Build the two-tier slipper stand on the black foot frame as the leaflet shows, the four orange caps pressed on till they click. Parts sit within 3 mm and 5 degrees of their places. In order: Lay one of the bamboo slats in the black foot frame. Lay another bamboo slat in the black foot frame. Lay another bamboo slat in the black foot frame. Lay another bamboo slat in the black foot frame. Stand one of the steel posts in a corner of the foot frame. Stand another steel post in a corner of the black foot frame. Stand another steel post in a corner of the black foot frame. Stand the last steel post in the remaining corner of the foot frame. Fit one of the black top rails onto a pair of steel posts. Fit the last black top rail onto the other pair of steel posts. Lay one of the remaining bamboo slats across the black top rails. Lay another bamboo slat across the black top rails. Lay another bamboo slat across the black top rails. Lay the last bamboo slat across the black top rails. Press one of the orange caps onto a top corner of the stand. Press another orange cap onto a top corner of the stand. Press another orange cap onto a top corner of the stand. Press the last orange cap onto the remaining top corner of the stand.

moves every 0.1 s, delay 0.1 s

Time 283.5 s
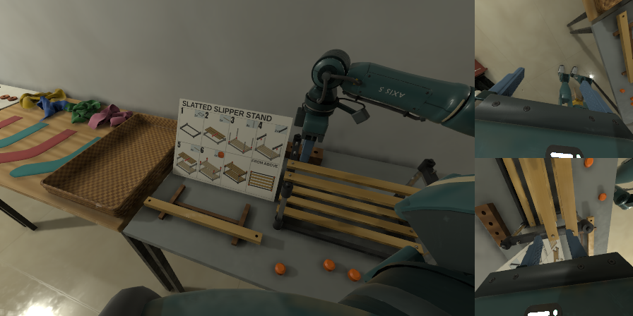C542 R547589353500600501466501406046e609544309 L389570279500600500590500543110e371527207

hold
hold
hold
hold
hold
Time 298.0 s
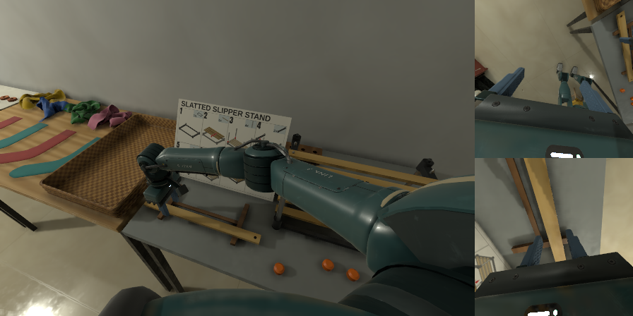C542 R446646347500600499466499406046e514572319 L389569279500600500590500543110e370527207

R500511500
R500504500
hold
R500499500500500500470
hold
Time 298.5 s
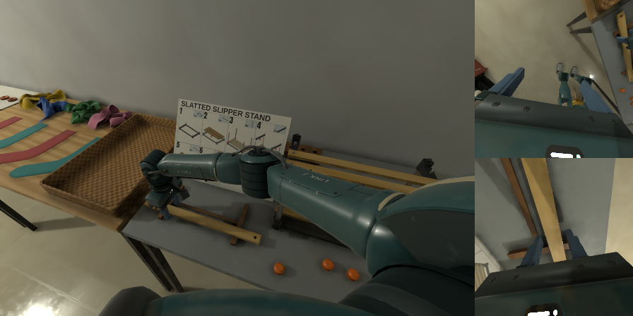C542 R446648347500600500466499406041e513573318 L389569279500600500590500543110e370527207

R500500500
hold
hold
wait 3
R500491500
R501483500
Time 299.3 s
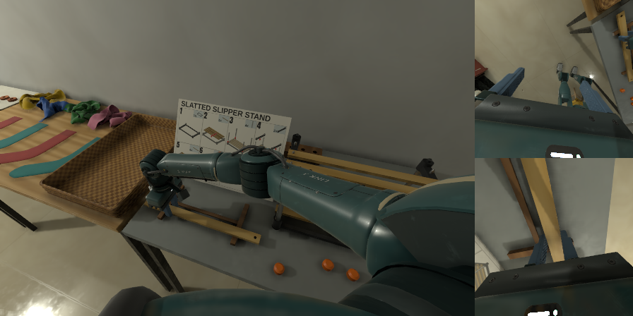C542 R446646347499600500466499406027e514573319 L389569279500600500590500543110e370527207

R506478499
R513479497
R523473495500501500500
R532467492
R537462490500501499500
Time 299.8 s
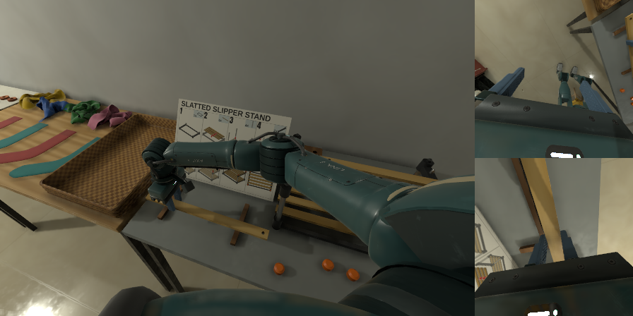C542 R455634345499600501465500406027e528569327 L389569279500600500590500543110e370527207

R539461489499502499500
R540460489
R541460490
R541461490499501499500
R542461491
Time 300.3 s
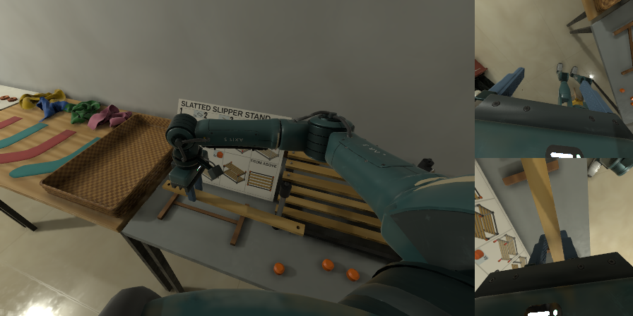C542 R475614340499600500463500407027e551561333 L389569279500600500590500543110e370527207

R543462492499501499500
R543463493499501499500
R545465496
R547468501
R549474507
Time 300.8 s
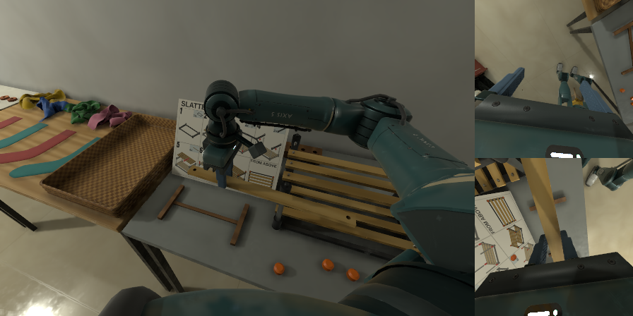C542 R498595337499600500462500408027e573553332 L389569279500600500590500543110e370527207

R551479512
R552485517
R551491522
R550496525500499499500
R550499528
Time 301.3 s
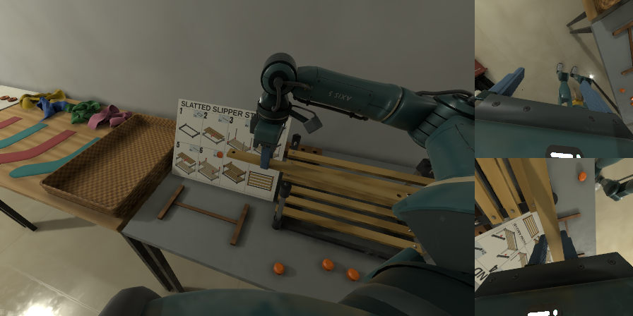C542 R527588347500600500463499407027e595548321 L389569279500600500590500543110e370527207

R549502529500499500500
R549503530500499500500
R548504531501498500500
R548504531
R548505530500499499500
